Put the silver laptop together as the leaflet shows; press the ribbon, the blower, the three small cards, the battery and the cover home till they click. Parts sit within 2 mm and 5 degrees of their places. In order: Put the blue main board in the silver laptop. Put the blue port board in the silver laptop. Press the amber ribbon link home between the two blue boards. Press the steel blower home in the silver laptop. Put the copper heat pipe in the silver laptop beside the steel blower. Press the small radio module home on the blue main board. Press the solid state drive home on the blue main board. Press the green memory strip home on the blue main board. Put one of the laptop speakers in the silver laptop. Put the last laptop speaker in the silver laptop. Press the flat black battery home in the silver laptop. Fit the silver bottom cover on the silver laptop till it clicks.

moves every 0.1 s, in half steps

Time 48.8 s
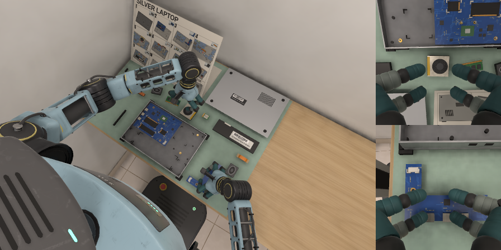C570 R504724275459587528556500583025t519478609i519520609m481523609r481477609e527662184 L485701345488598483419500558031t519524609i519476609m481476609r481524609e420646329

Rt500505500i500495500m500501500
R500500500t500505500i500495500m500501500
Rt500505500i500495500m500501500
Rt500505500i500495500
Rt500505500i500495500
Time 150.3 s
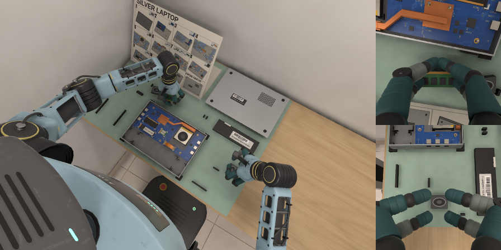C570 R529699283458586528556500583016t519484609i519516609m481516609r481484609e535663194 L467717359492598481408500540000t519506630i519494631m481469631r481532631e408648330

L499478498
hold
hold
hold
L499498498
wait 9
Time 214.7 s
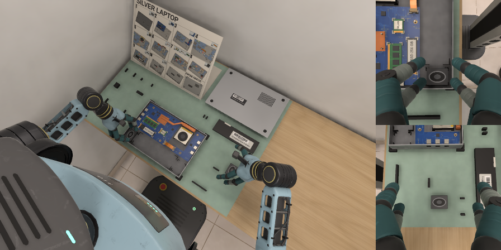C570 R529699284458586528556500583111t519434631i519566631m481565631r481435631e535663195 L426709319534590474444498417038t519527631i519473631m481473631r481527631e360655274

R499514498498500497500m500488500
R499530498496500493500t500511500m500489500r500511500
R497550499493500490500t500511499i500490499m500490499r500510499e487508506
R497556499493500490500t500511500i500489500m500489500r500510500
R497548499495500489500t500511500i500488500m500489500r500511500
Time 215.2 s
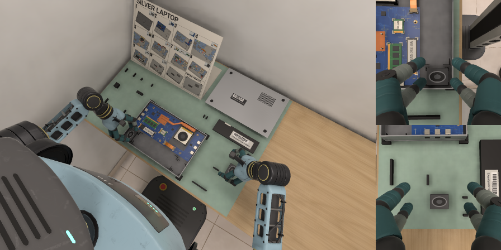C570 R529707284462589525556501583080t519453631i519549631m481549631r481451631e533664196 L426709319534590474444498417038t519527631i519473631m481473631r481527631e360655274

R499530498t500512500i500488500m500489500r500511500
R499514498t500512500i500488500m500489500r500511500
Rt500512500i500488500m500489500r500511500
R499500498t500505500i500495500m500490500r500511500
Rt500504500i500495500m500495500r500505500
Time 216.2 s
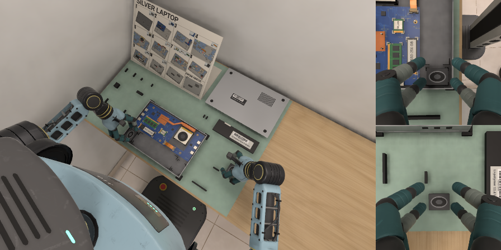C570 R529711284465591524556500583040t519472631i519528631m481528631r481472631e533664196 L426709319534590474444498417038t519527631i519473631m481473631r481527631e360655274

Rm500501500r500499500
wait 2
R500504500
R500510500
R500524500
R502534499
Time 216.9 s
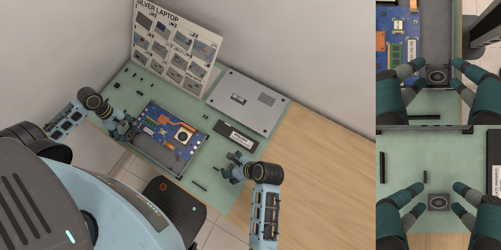C570 R529713284465591524556500583041t519471631i519529631m481529631r481471631e532664196 L426709319534590474444498417038t519527631i519473631m481473631r481527631e360655274

R502536499
R502534499
R501526497500500500500
R499520498
R499514498
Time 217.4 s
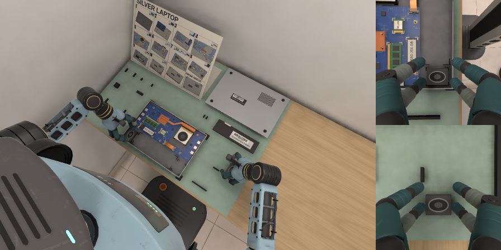C570 R529720284465591523556500583041t519471631i519529631m481529631r481471631e531665196 L426709319534590474444498417038t519527631i519473631m481473631r481527631e360655274

R499510498
hold
hold
hold
Rt500505500i500495500m500495500r500505500
hold
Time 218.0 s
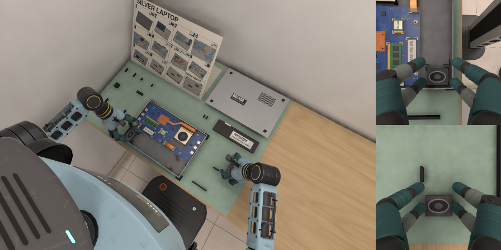C570 R529721284465591524556500583037t519474631i519527631m481527631r481473631e531665196 L426709319534590474444498417038t519527631i519473631m481473631r481527631e360655274

Rt500505500i500495500m500495500r500505500
Rt500505500i500495500m500501500r500499500
Rt500505500i500495500r500499500
Rt500505500i500495500
Rt500505500i500495500m500501500
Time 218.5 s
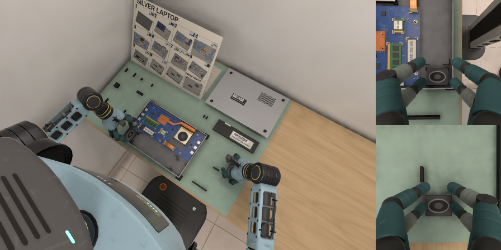C570 R529721284465591523556500583022t519481631i519520631m481527631r481474631e531665196 L426709319534590474444498417038t519527631i519473631m481473631r481527631e360655274

Rt500505500i500495500
Rt500505500i500495500
Rt500505500i500495500
Rt500505500i500495500
Rt500505500i500495500
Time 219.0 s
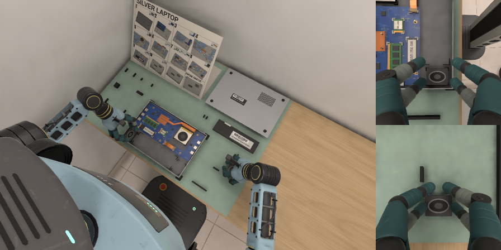C570 R529721284465591523556500583009t519488631i519514631m481527631r481474631e531665197 L426709319534590474444498417038t519527631i519473631m481473631r481527631e360655274

Rt500505500i500495500
Rt500505500i500495500
Rt500505500i500495500
Ri500495500
Rt500503499i500496498m500495499r500505499
Rt500507496i500490495m500488497r500512497
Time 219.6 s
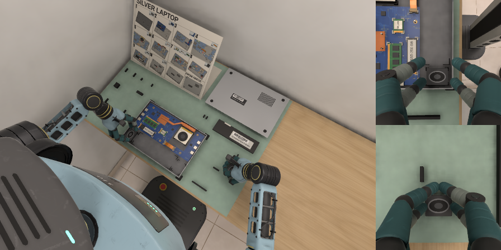C570 R529721284465591523556500583000t519494632i519508632m481527631r481474631e531665197 L426709319534590474444498417038t519527631i519473631m481473631r481527631e360655274

Rt500511494i500483491m500481495r500519495
Rt500513493i500480490m500481494r500520494
Ri500481490r500519494
Ri500481490
Rm500481494
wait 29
R500500500
R500498500
R500496500
R499486498
R499474498
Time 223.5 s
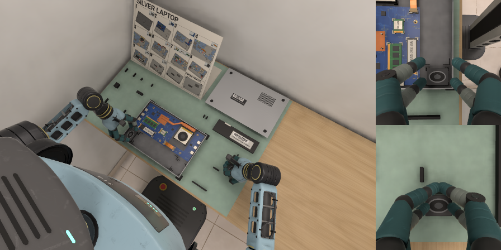C570 R529720284465591523556500583000t519496630i519507631m481523631r481478631e531665197 L426709319534590474444498417038t519527631i519473631m481473631r481527631e360655274

R499462498
R499454498
R501458497
R501468497
hold
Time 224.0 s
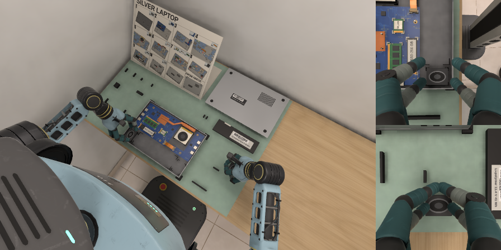C570 R529712284465591524556500583000t519496630i519507631m481523631r481478631e533664196 L426709319534590474444498417038t519527631i519473631m481473631r481527631e360655274

hold
hold
hold
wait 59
R488498500
R472498501
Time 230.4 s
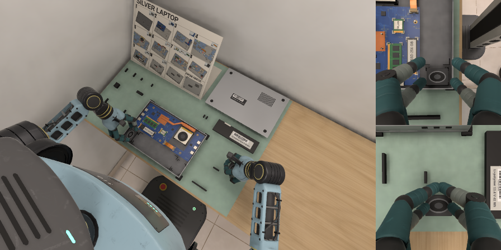C570 R528711284465591524556500583000t519496630i519507631m481523631r481478631e533664196 L426709319534590474444498417038t519527631i519473631m481473631r481527631e360655274

R442498502
R417498504
R396500505
R387498506
R382498505
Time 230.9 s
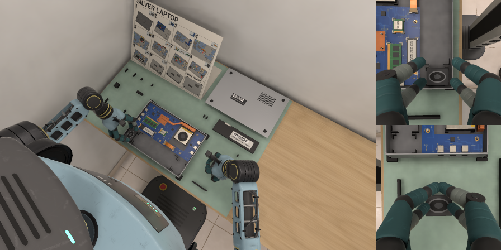C570 R509711285465591523556500583000t519496630i519507631m481523631r481478631e527667196 L426709319534590474444498417038t519527631i519473631m481473631r481527631e360655274

R382498505
R380500506
R380502506
R387512506
R396522505
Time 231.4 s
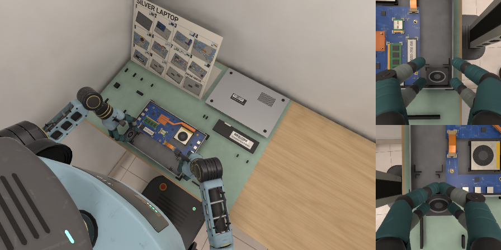C570 R483712287465591523556500583000t519496630i519507631m481522631r481478631e516670199 L426709319534590474444498417038t519527631i519473631m481473631r481527631e360655274

R418526503
R443524501
R471516500
hold
hold
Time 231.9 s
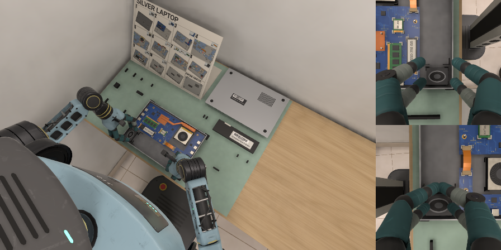C570 R474716288465591523556500583000t519496630i519507631m481522631r481478631e510671200 L426709319534590474444498417038t519527631i519473631m481473631r481527631e360655274

hold
hold
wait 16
R503500498502500503500
R505500497505500508500
R507500496508502512500
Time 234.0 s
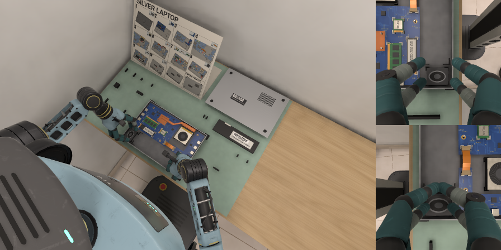C570 R474716287463589525556500583000t519496630i519507631m481523631r481478631e510671199 L426709319534590474444498417038t519527631i519473631m481473631r481527631e360655274

R506500494508502512500
R504502495505500508500
R502504496
R501506497
R502506499
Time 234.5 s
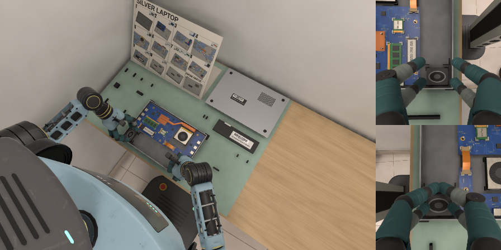C570 R475717287459587528556500583000t519496630i519507631m481523631r481478631e511671197 L426709319534590474444498417038t519527631i519473631m481473631r481527631e360655274

R503504498
hold
R501502497497500495500
R499502498495500492500
R497502499492500488500
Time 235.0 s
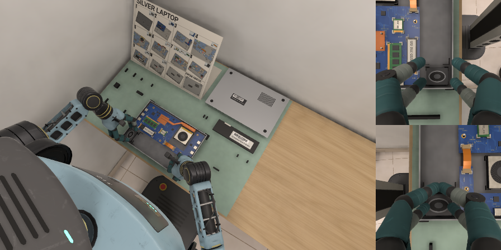C570 R475718287460588526556500583000t519496630i519507631m481523631r481478631e511671197 L426709319534590474444498417038t519527631i519473631m481473631r481527631e360655274

R498502501493500490500
R498502501496500493500
R500502500498500497500
hold
hold
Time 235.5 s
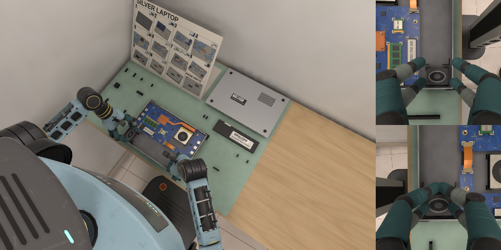C570 R474718287465591524556500583000t519496630i519507631m481523631r481478631e510671200 L426709319534590474444498417038t519527631i519473631m481473631r481527631e360655274

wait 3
Rt500507496i500486493m500485495r500516495
Rt500493500i500502498m500494498r500506498
Rt500480501i500517500m500502500r500497500
Rt500479501i500521501m500505500r500495500
R501498497i500518501r500494500
Rr500496500
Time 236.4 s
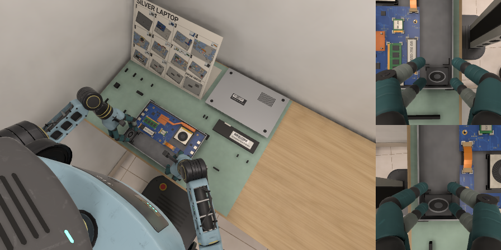C570 R475718287465591524556500583031t519475631i519523631m481526631r481474631e510671200 L426709319534590474444498417038t519527631i519473631m481473631r481527631e360655274

hold
hold
R501498497
R501494497
R501482497
R500466500
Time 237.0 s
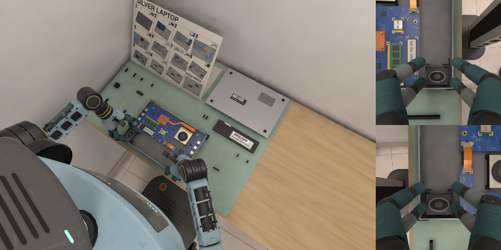C570 R474717287465591524556500583037t519473631i519527631m481527631r481473631e510671199 L426709319534590474444498417038t519527631i519473631m481473631r481527631e360655274

R500458500
R500456500
R501468497
hold
hold
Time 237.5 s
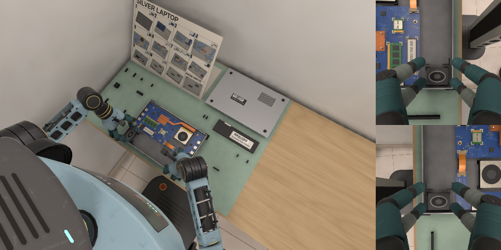C570 R474710287465591524556500583037t519473631i519527631m481527631r481473631e510671200 L426709319534590474444498417038t519527631i519473631m481473631r481527631e360655274

hold
hold
B500495500
B500484500
B500469499
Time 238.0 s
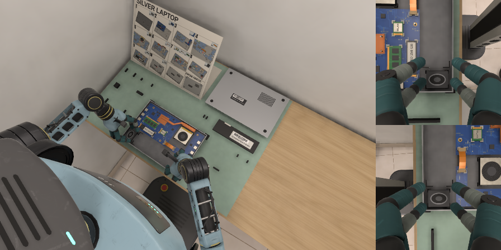C570 R477710285465591523556500583037t519473631i519527631m481527631r481473631e512671199 L429710318535590474444498417038t519527631i519473631m481473631r481527631e362655272

B500456499
B501446499
B501440499
B500438498
B500441498
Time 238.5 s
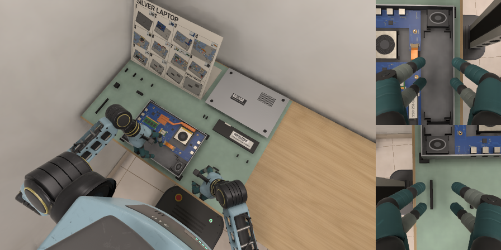C570 R503710268465591524557500582037t519473631i519527631m481527631r481473631e535671183 L455709301534590474443497418038t519527631i519473631m481473631r481527631e386655257

B500448499
B500458499
B500471499
B501486500
R493500504
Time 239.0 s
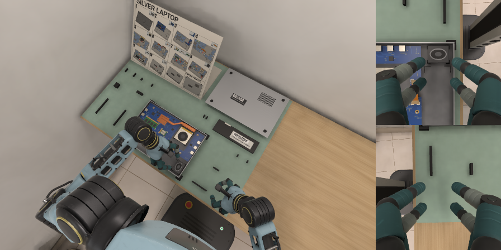C570 R517709259465590524557500582037t519473631i519527631m481527631r481473631e551671172 L469709291534590474443498418038t519527631i519473631m481473631r481527631e402655247

hold
hold
hold
hold
hold
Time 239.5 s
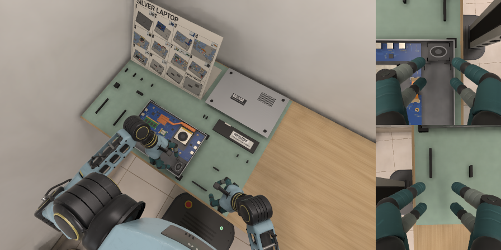C570 R517710259465591524557500582037t519473631i519527631m481527631r481473631e551671172 L469709292534590474443498418038t519527631i519473631m481473631r481527631e402655247

hold
hold
L512500504501500502500t500504500i500495500m500496500r500504500
L533498510503500505500
L563498521508500509500
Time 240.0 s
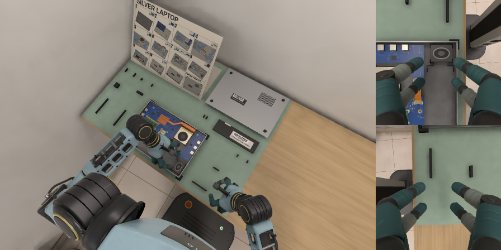C570 R516710259465591524557500582037t519473631i519527631m481527631r481473631e551671172 L471709293533591474443497418044t519530631i519470631m481470631r481530631e403656249

L590498532510500512500
L611498540513500516500
L621498543514500517500
L626496545515498516500
L627496546515498516500
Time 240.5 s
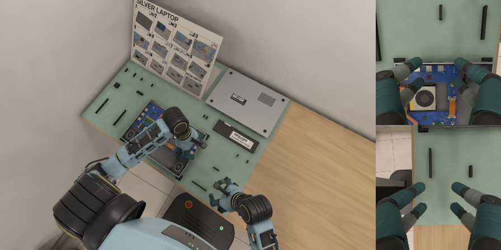C570 R516710260465591524557500582037t519473631i519527631m481527631r481473631e551671172 L495710302521596483443498418046t519531631i519469631m481469631r481531631e420665265

L629496545515498516500
L629496545516500518500
L629496545516500518500
L626498545516500518500
L623508542515500516500
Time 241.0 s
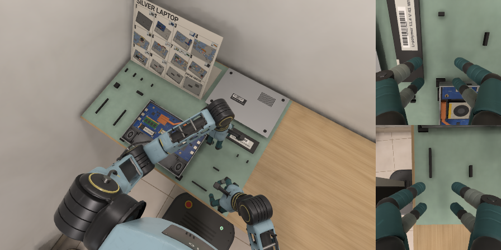C570 R517710260465591524557500582037t519473631i519527631m481527631r481473631e551671172 L523710313507600493444498417046t519531631i519469631m481469631r481531631e449666280

L615518538514500515500
L591518530512500511500
L563512521509500506500
L533504510
hold
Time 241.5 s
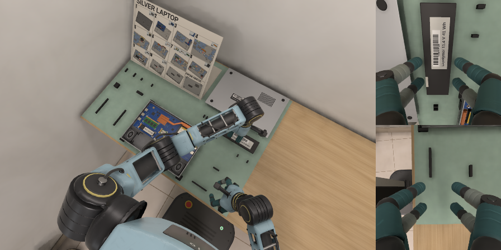C570 R517710260465591524557500582037t519473631i519527631m481527631r481473631e551671172 L538713319499600499444499417046t519531631i519469631m481469631r481531631e470659285

hold
L499500498502500499500
hold
hold
L499504498
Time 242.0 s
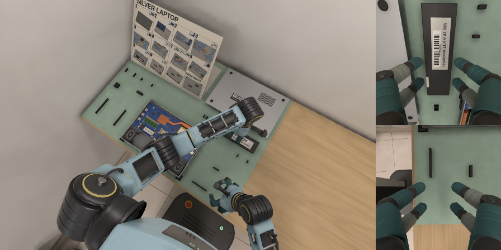C570 R517710260465591524557500582037t519473631i519527631m481527631r481473631e551671172 L539713319500600500444500417046t519531631i519469631m481469631r481531631e470659285

L499510498
L499522498
L497532499
L497536499
L497532499
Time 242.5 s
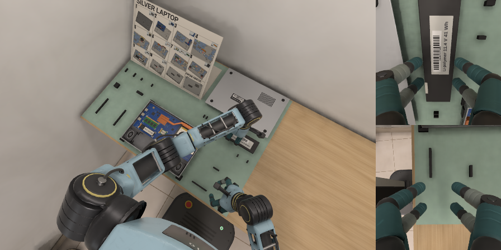C570 R517710260465591524557500582037t519473631i519527631m481527631r481473631e551671172 L538718319500600500444500417046t519531631i519469631m481469631r481531631e470659284

L499524498
L499518498
L499514498
L499510498
L499506498
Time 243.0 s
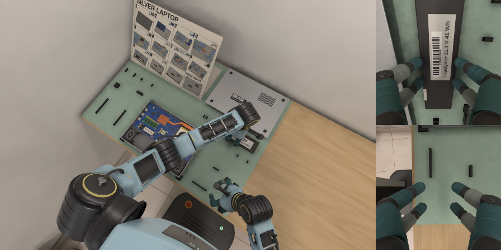C570 R517710260465591524557500582037t519473631i519527631m481527631r481473631e551671172 L538723319500600500444500417046t519531631i519469631m481469631r481531631e471659283

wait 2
Lt500496500i500505500m500505500r500495500
hold
Lt500496500
Lt500496500i500505500m500505500r500495500
Lt500499500i500505500m500505500r500495500
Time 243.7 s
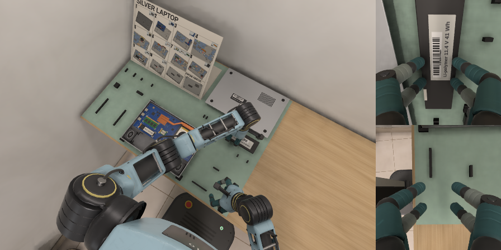C570 R517710259465591524557500582037t519473631i519527631m481527631r481473631e551671172 L538723319500600500444500417040t519528631i519472631m481472631r481528631e471659283

Lt500501500i500505500m500505500r500499500
Lt500501500i500505500m500501500
L499500498t500491498i500514496m500514496r500485496
L498496497t500480494i500528489m500528489r500470489
L498488497t500472489i500539480m500539480r500459480
L498474497
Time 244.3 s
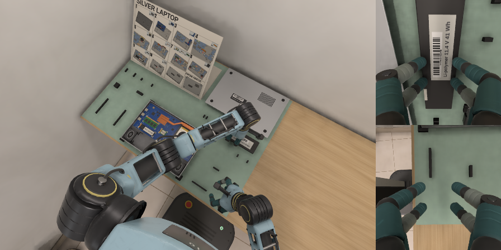C570 R517710260465591524557500582037t519473631i519527631m481527631r481473631e551671172 L538722319500600500444500417037t519528631i519474631m481474631r481528631e471659283

L499460498
L499452498
L499456498
L499466498
L500480500
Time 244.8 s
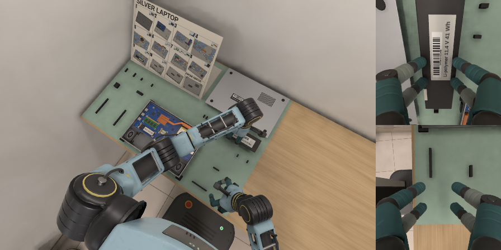C570 R517710260465591524557500582037t519473631i519527631m481527631r481473631e551671172 L538714319500600500444500417037t519528631i519474631m481474631r481528631e470659284

hold
hold
hold
L482498495
L464496492
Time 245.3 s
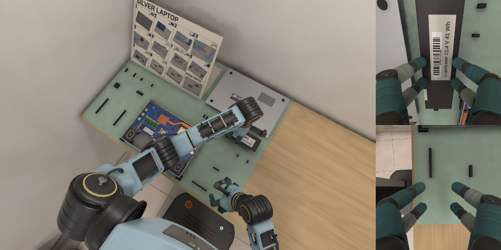C570 R517710260465591524557500582037t519473631i519527631m481527631r481473631e551671172 L537713319500600500444500417037t519528631i519474631m481474631r481528631e469659284

L429498486
L400498481
L378500476500500500500
L368498476
L365500475
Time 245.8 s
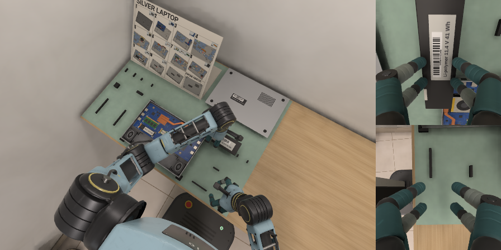C570 R516710260465591524557500582037t519473631i519527631m481527631r481473631e551671172 L515713315501600501444501417037t519528631i519474631m481474631r481528631e449665280

L365500475
L365500475
L365498475
L365498475
L365498475
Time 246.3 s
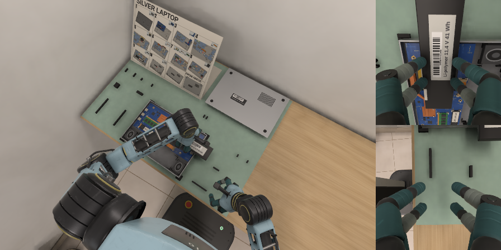C570 R516710260465591524557500582037t519473631i519527631m481527631r481473631e551671172 L486713310501600500444501417037t519528631i519474631m481474631r481528631e422663273

L365498475
L367500474501500502500
L369510475
L378520476
L402526480
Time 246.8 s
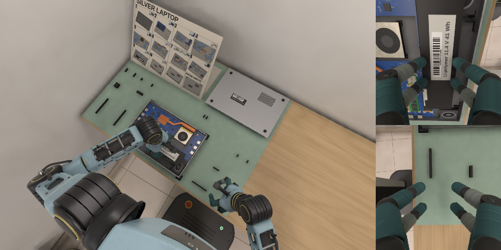C570 R516710260465591524557500582037t519473631i519527631m481527631r481473631e551671173 L458715305501600501444502417037t519528631i519474631m481474631r481528631e398649261

L429526486
L461518492
hold
hold
hold
hold
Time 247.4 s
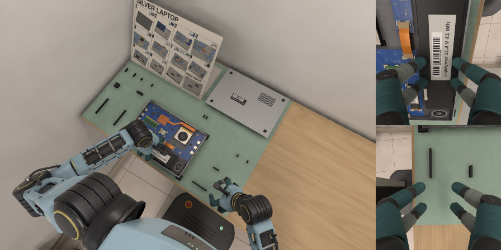C570 R516710260465591524557500582037t519473631i519527631m481527631r481473631e551671172 L451718304500600501444501417037t519528631i519474631m481474631r481528631e393645257

hold
L502498496
L504498495
L504500495
L502502496
L502504496
L501504497
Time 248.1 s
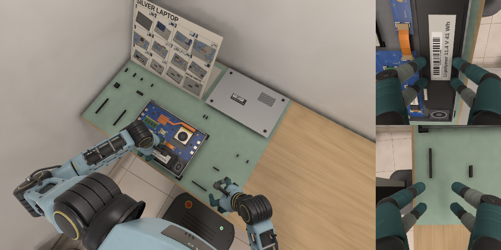C570 R516710260465591524557500582037t519473631i519527631m481527631r481473631e551671173 L451719304500600501444501417037t519528631i519474631m481474631r481528631e393645257

L500504500
hold
hold
L501500497503500501500
L501502497
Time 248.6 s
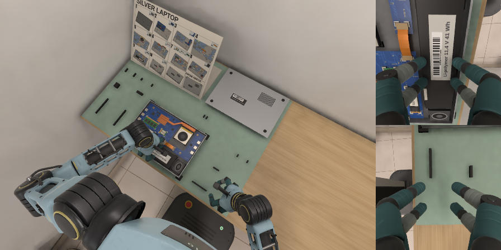C570 R516710260465591524557500582037t519473631i519527631m481527631r481473631e551671172 L451720304500600501444501417037t519528631i519474631m481474631r481528631e393645257

L501504497
L501506497501500502500
L501508497
L502510499
L502512499
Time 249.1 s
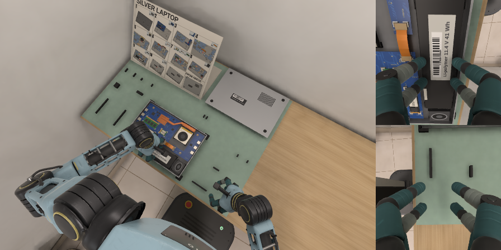C570 R516709259465591524557500582037t519473631i519527631m481527631r481473631e551671172 L451720304500600501444501417037t519528630i519474631m481474631r481528631e394646257

L502514499
hold
hold
L501512497
L501506497
L501500497
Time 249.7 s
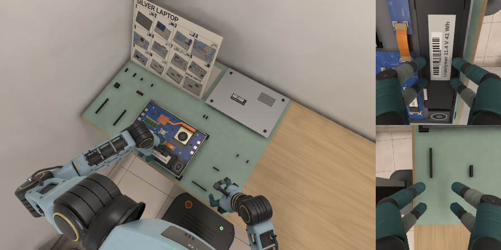C570 R516710259465591524557500582037t519473631i519527631m481527631r481473631e551671172 L451720304500600501444501417037t519528630i519474631m481474631r481527631e394646257

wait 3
Lt500473490r500460481
Lt500480494i500531487m500531487r500469488
Lt500493499i500511497m500511497r500487497
Lt500502501i500497500m500497500r500502500
Lt500504501i500495500m500495500r500504500
Li500494500m500494500
L502500499t500505501m500496500
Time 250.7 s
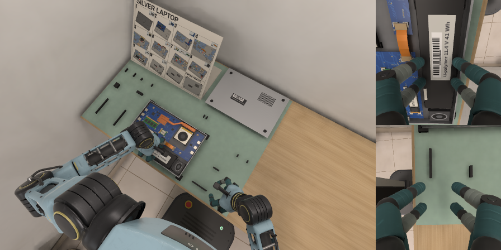C570 R516710260465591524557500582037t519473631i519527631m481527631r481473631e551671172 L451720304500600502444501417042t519529631i519471631m481471631r481529631e393646257

Li500498500r500503500
Lt500505500r500503500
L500496496r500503500
L500492496
L500476496
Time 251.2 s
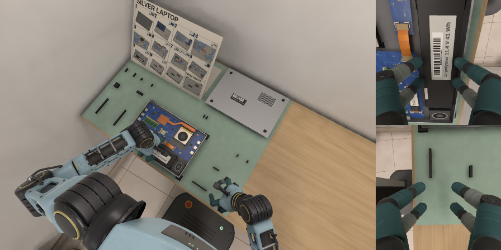C570 R516710260465591524557500582037t519473631i519527631m481527631r481473631e551671172 L451719304500600502444501417047t519532631i519469631m481469631r481532631e393646257

L500462496
L501456497t500501500r500499500
L500460500t500498500
L500474500
L502486499
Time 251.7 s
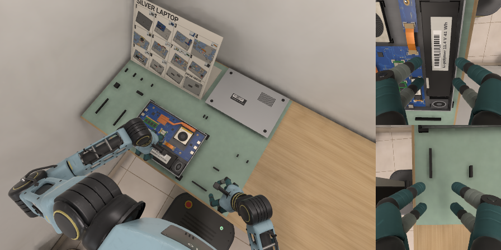C570 R516710260465591524557500582037t519473631i519527631m481527631r481473631e551671172 L451712304500600502444501417047t519532631i519469631m481469631r481532631e392643257

Lt500499500
hold
hold
B501504500
B505515500
B510529500
